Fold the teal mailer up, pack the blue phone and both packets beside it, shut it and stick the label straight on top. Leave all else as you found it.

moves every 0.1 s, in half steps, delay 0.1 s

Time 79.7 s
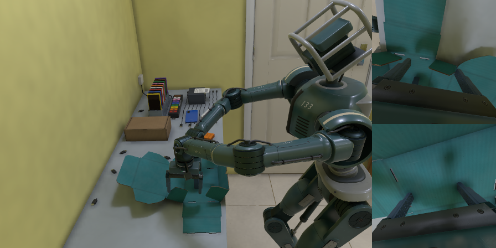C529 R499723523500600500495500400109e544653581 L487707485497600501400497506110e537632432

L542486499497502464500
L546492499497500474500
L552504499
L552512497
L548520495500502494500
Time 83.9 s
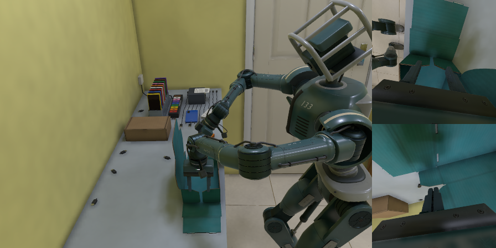C529 R492699553433574489506490401000e568647622 L501706485497600501400497506060e540630423

R444542510500500508500e486516484
R444548500
R454546499
R494534502500500494500
R534518503500500488500
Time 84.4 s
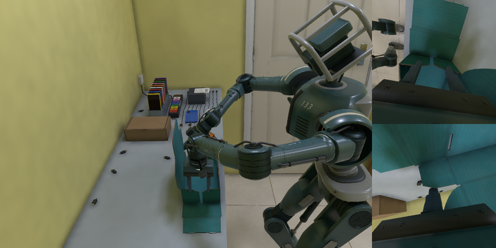C529 R479708556427568488507491401000e565651618 L501706485497600501400497506060e540630423

R554512499500500484500
R556518488499500480500
R551520473499500478500
R545518461499500480500e484494486
R535514451499500480500
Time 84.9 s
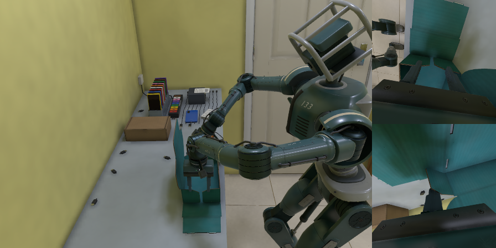C529 R490712554437577488506489401000e567651620 L501706485498600501400498506059e540630423

R527512447500498482500
R512510442500498484500
R500508440498498488500
R486504442498498492500
R475502449498498496500
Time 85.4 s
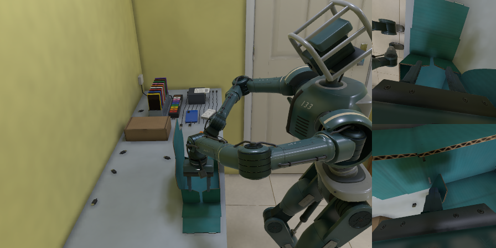C529 R496714540449585486505487401000e559651612 L501706485498600501400498506060e540630423

R467500461
R469496475498498498500e481494475
R498478494498500490500e494480498
R528456513498500482500e504466518
R551446527499500476500
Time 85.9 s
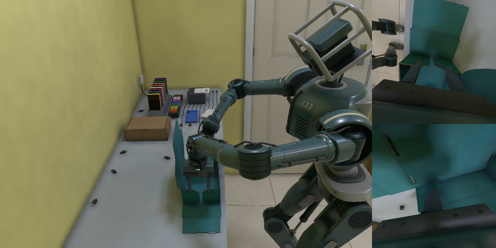C529 R491712531453587484505485401000e553650604 L501706485498600501400498506060e540630423

R563452534501500472500
R577470542501500472500
R587488550501500474500
R594500553501502476500
R593504551503502476500e545488549
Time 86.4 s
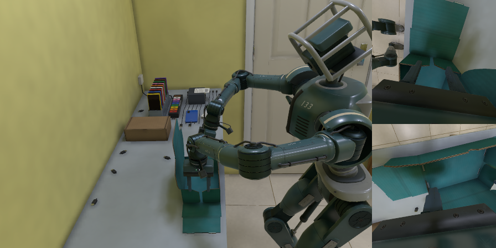C529 R509702540473595484502484401000e560643614 L501706485498600501400497506060e540630423

R591510552503500476500
R583518548503500478500
R557544530502500484500
R522566513502500490500
R486558512
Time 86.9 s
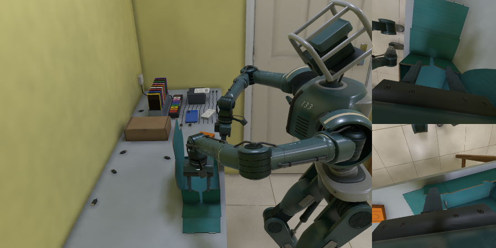C529 R530706552491599486498486401000e571643625 L501706485497600501400497506060e540630423

R458536517
R442516516
R436506504
R436502488e465494471
R437502474e459500461
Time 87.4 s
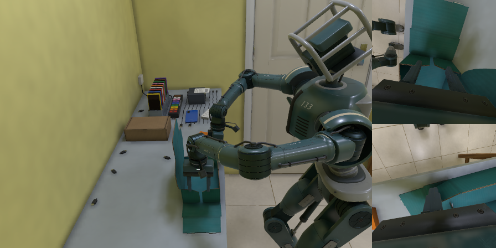C529 R521714555493599487498486401000e568647622 L501706485497600501400497506060e540630423

R447500459e457504455
R463502447e459506453
R478500441e465506457
R494502436e469504459
R512502438
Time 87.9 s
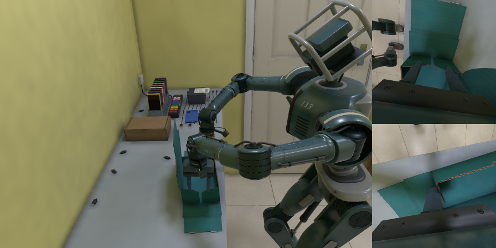C529 R510714544493599487498487401000e558647611 L501706484497600501400497506060e540630423

R526500443
R535502455
R533502469
R522502485
R508502496
